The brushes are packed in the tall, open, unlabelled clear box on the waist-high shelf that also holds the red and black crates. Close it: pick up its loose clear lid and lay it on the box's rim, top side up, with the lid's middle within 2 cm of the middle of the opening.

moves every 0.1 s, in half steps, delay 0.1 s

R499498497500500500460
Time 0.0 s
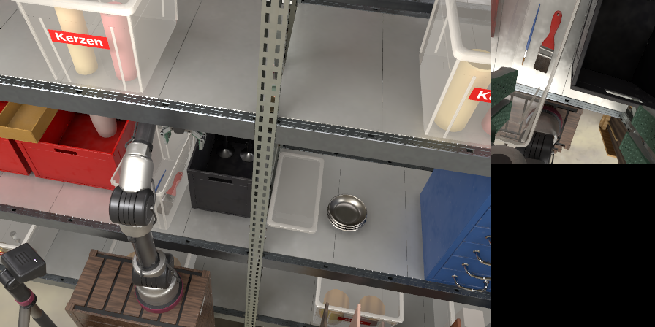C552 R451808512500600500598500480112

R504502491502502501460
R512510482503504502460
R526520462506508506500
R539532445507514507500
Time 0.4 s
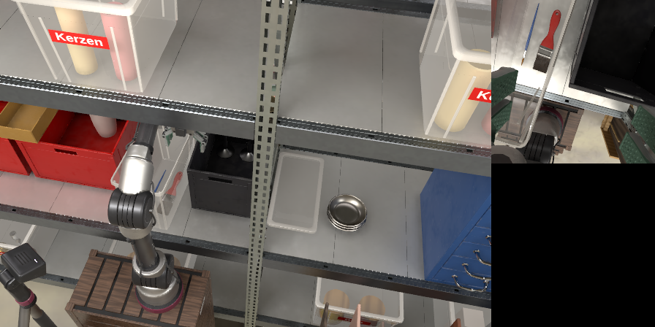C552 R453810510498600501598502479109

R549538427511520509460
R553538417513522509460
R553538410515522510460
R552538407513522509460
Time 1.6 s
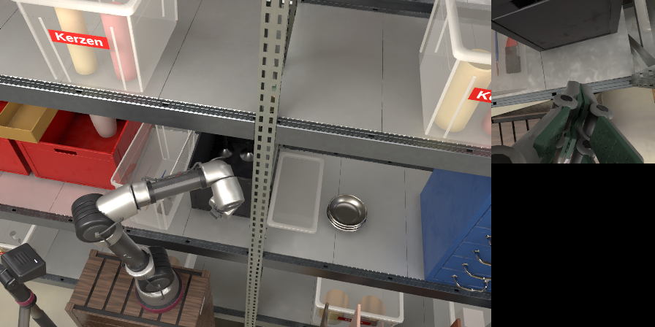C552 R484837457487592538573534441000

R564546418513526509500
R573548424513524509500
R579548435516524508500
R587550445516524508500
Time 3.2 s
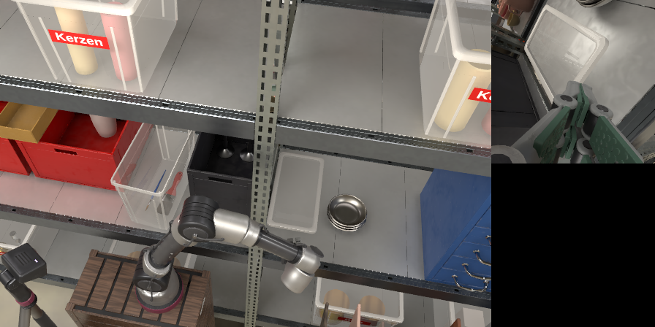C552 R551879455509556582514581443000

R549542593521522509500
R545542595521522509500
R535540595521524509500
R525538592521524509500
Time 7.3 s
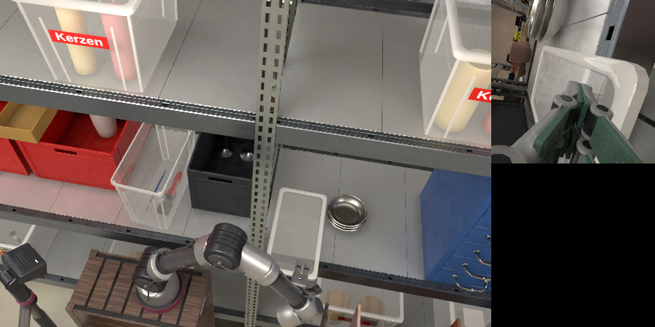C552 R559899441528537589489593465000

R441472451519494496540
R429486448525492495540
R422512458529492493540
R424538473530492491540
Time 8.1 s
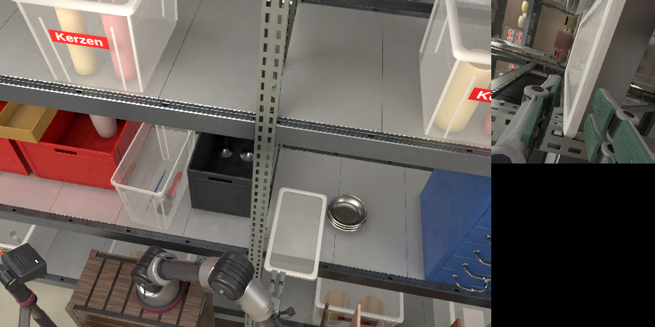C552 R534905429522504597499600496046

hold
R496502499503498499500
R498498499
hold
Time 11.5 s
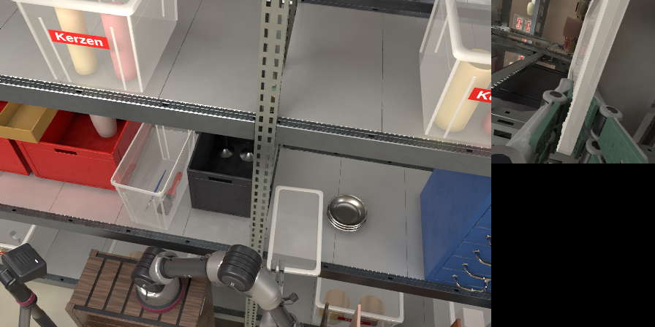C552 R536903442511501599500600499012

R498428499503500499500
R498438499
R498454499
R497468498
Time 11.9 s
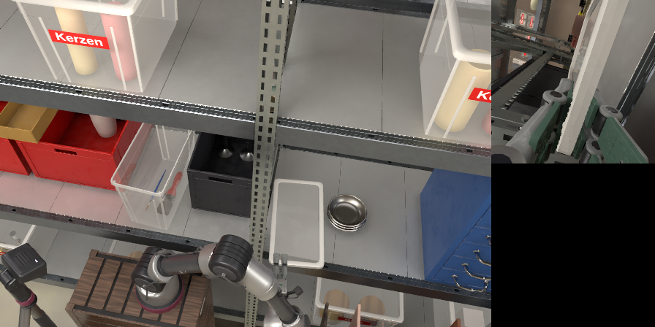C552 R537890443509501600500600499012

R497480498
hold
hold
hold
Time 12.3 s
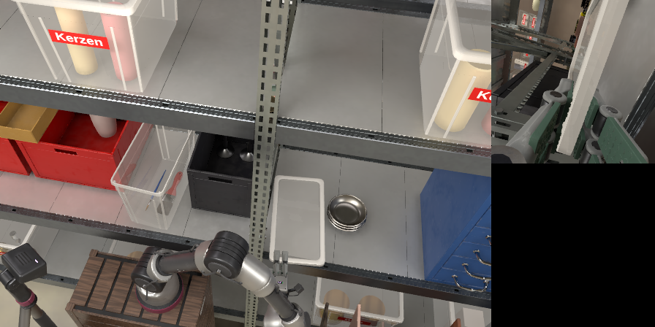C552 R537886443509500600500600500012

R501482496498502499500
R504464491494506498500
R505436482487512501500
R506416473482518502500
R502400465477520502500
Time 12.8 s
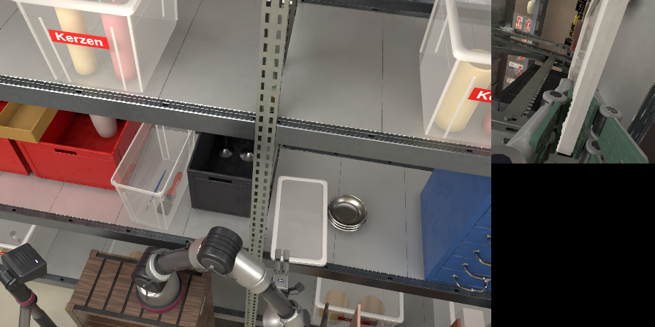C552 R538880441514506599499600494012

R496396456476520503500
R488396453473522504500
R482398452472522506500
R473400453472522506500
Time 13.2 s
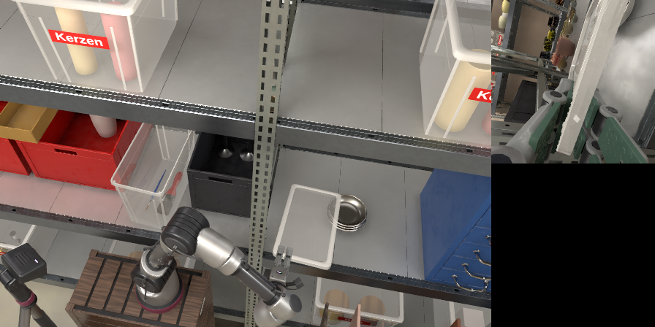C552 R538859432528525593493597476012

R468406454471522507500
R463412458469522506500
R460416463469520506500
R457422467471520507500
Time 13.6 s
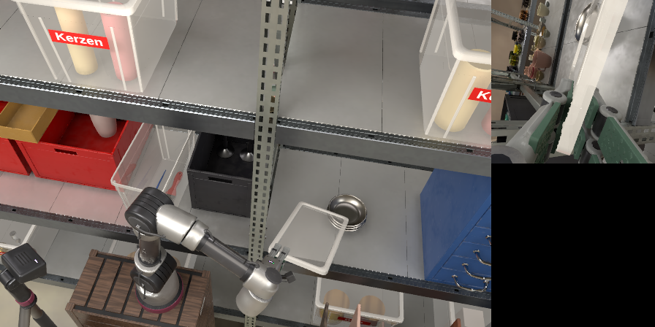C552 R532840423540547579482588457012

R452426471470520509500
R447428472470518509500
R442428476470518509500
R437430482469518511500
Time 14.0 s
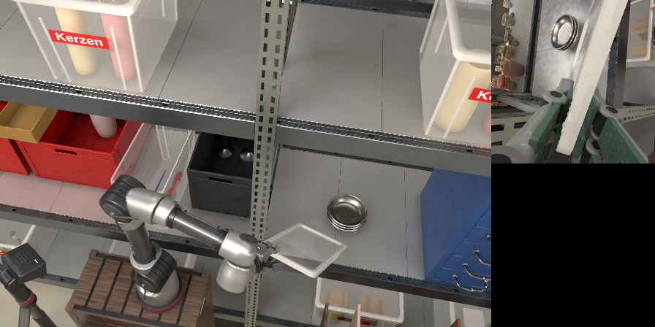C552 R522825417546566559468574441012

R431430488469518511500
R423428492471516512500
R419428499471516514500
R414430510476514515500
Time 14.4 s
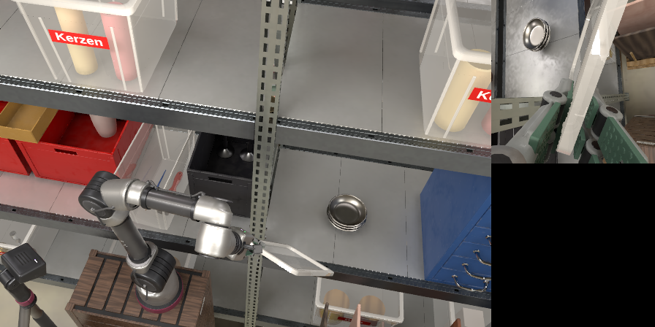C552 R508811414546581536453556432012

R413434522480512516500
R413436533487510516500
R413440543492508516500
R414444553497506515500
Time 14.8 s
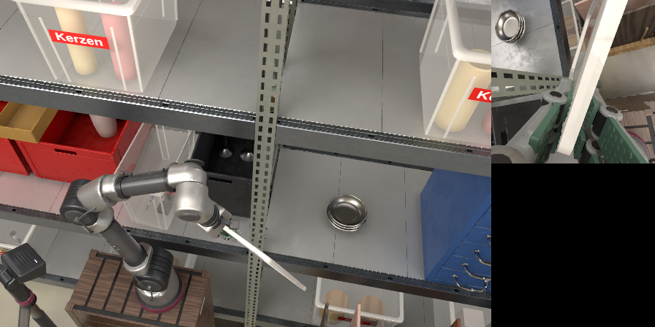C552 R490797419538591518440539430012

R416448554503504514500
R420452552507502514500
R426458547508500513500
R441470535509498508500
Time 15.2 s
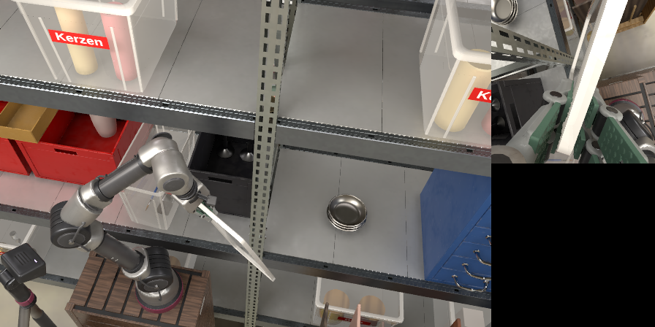C552 R473786430529594515433532433012

R459480521507498504500
R479490513
hold
hold
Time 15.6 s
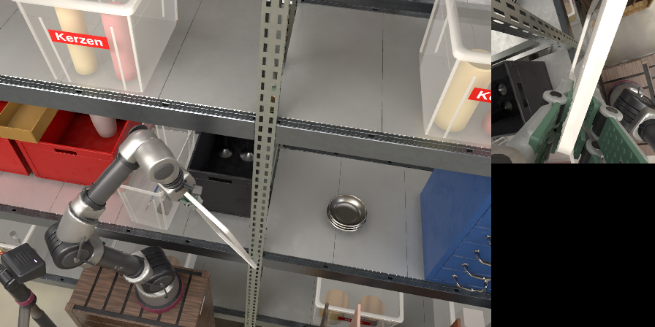C552 R464781435526595519432532434012

hold
R499498497500500500500
hold
R495498504502502501500
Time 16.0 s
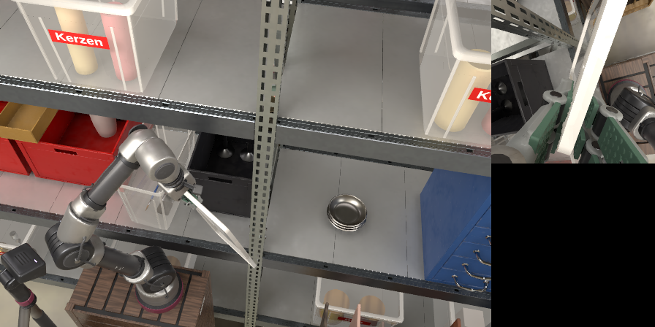C552 R464782436525595519432531434012

R492496516506506502500
R486498532513510502500
R481502550520514506500
R473506562524518511500
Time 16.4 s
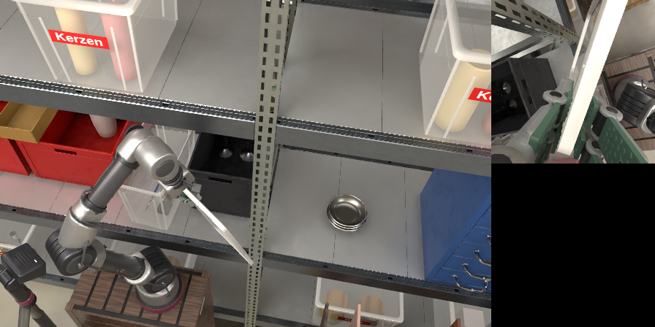C552 R463782439525594522429533438012

R468508570527520518500
R461490541528514512500
R457458488530504498500
R455434441535498487500
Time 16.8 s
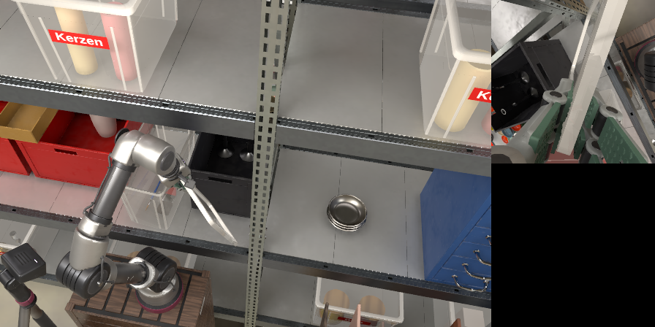C552 R457783452520592535419535454012

R452430425536496483500
R456438437532494481500
R465450469529492481500
R474466502529490481500
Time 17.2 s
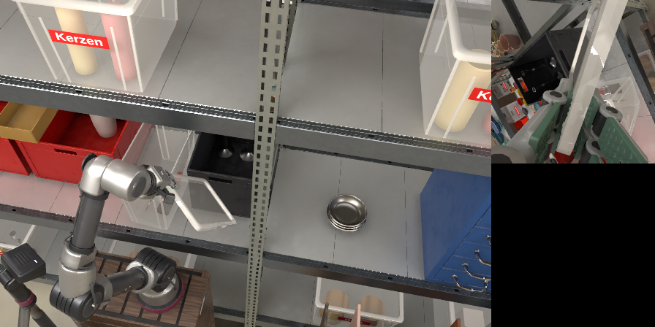C552 R448770439528578556425554463012

R480480523531488480500
R482494531531486480500
R484510545531484480500
R488524554529484481500
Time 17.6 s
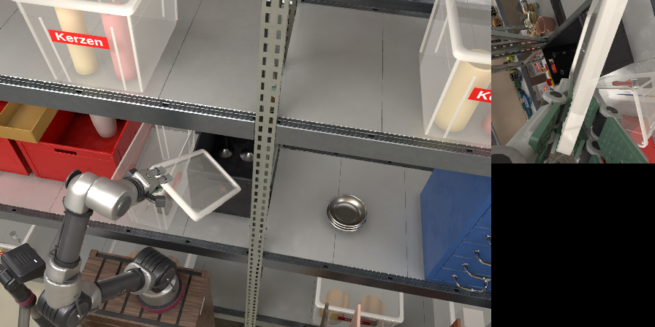C552 R443765443532559574437572470012

R492534562528484480500
R493540568528482480500
R495546572528482483500
R497552573528482483500
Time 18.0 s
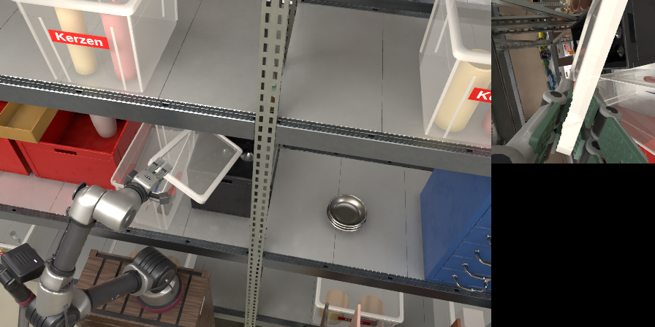C552 R442772456529537588452585480012

R500556575527482484500
R501558578529480486500
R499562581529480486500
R494560580529482486500
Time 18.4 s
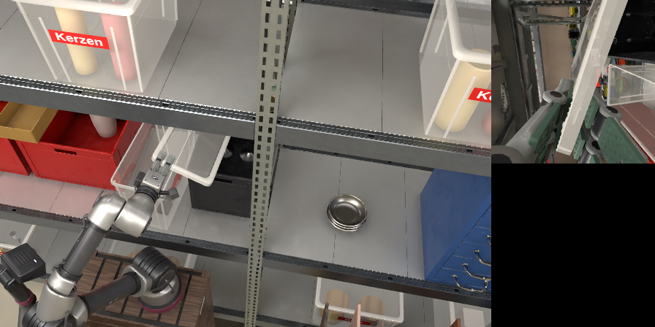C552 R442783472520514597464593494012

R489556574526486486500
R486552568522490488500
R480544559516492491500
R474538553512494493500
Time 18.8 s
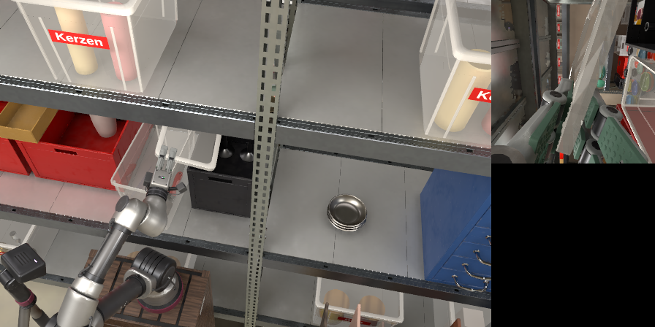C552 R441795488511493599474596510012

R470532545509496494500
R466528540507498493500
R461524534504498493500
R456520526502500494500
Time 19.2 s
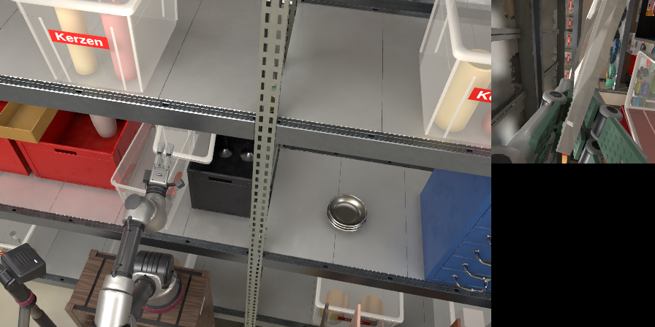C552 R436802498510485598479596517012

R453516519499500494500
R451516513496502495500
R446518505494502494500
R445520497493504493500
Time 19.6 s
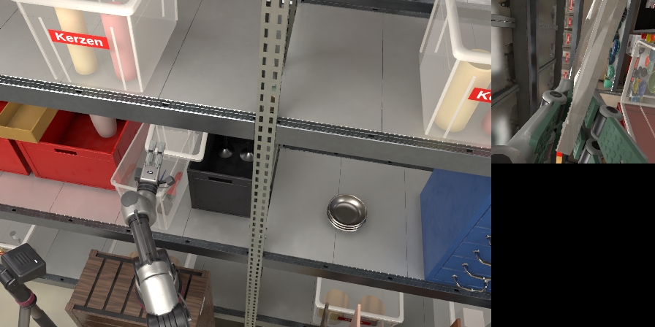C552 R428806503512486598483597516012

R446520491492504494500
R445520485492504494500
R442518478493504493500
R438520471493506493500
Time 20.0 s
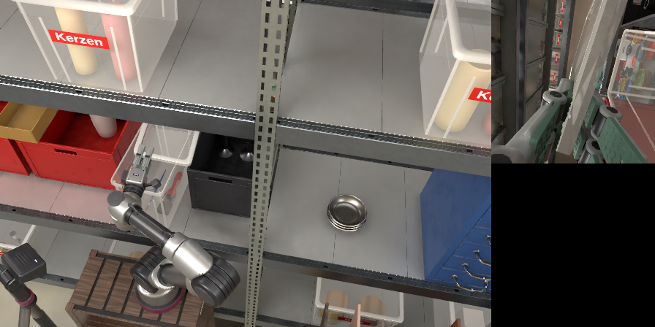C552 R418811501515493599487599509012

R435522464493506493500
R427530451494508491500
R423534439494510491500
R425536433497510491500
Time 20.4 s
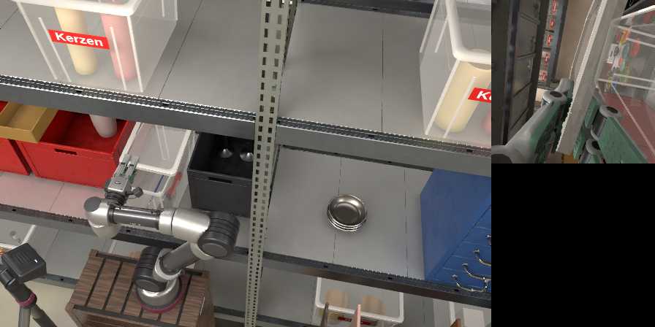C552 R405817494520499598493600503012

R435536439497508491500
R453530454
R471520471501502496500
R487510487501502498500
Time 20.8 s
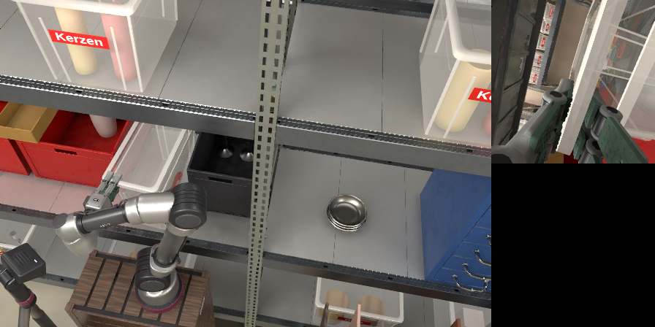C552 R392824482526501597499600500012

hold
R498498499
hold
R499498497
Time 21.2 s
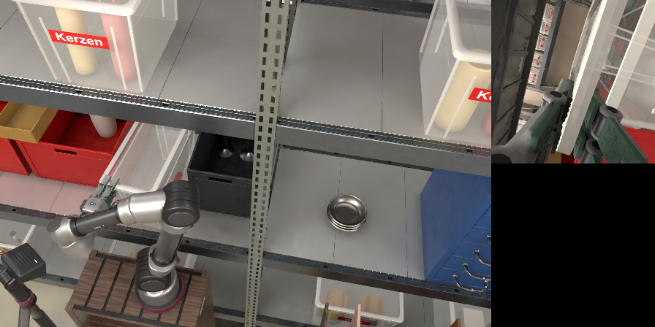C552 R390826480527501596500600500012

R505504496
R509512494
R509520494
R506524494
R504522498
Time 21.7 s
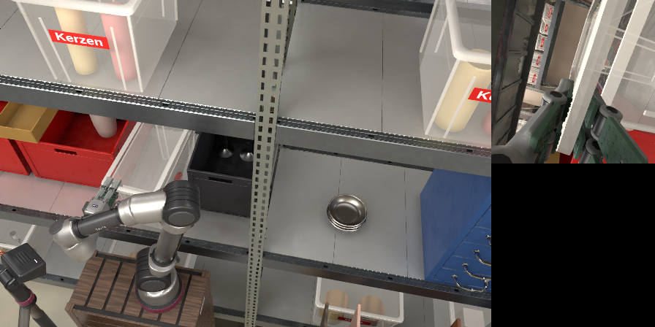C552 R392829480526500596500600500012

R501518498501500498523
R499510497
hold
hold
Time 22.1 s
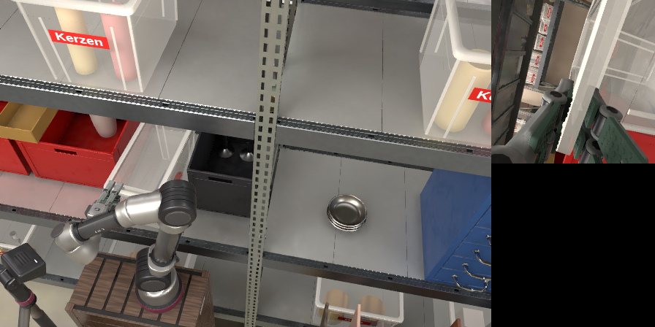C552 R393833480526500596500600500013

hold
hold
R498498499497500501500
R498498496492500502500
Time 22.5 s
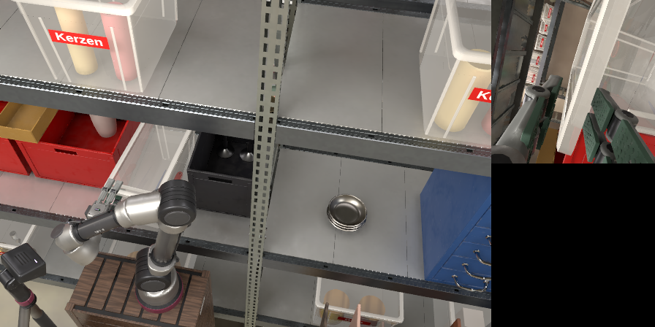C552 R393833480526500596500600500036

R497498491485500504500
R496498485474500507500
R497496483467500509500
R500494478464500510500
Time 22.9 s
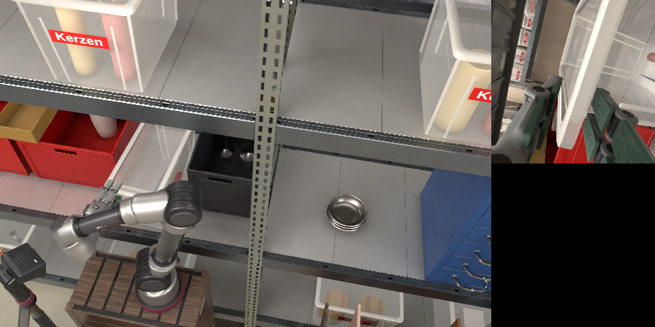C552 R392833478526515595496599486036

R503494473464500510500
R509490468464500510500
R518486466466500508500
R533476469474500507500
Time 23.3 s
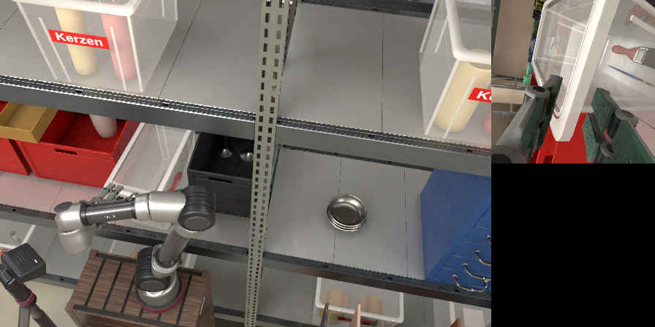C552 R393832472524540588489591461036

R544470477482500505500
R542474494491500503500
R531482508
R517490518
